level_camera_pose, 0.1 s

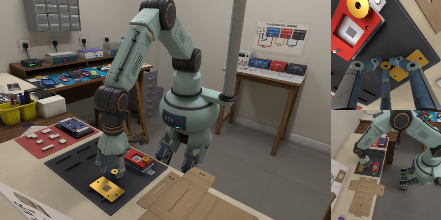R -136 488 580, 0 100 0, -38 0 -92, 20, tips 0 -18 146, 15 9 146, -16 9 146. Base. Camera 514, 2 41 91, 100 -6 0
R466622395500600500462500408020t500500500i500500500m500500500 B500500500

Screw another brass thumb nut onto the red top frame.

R466619395500600500477500403005t500507497i491494495m510495496
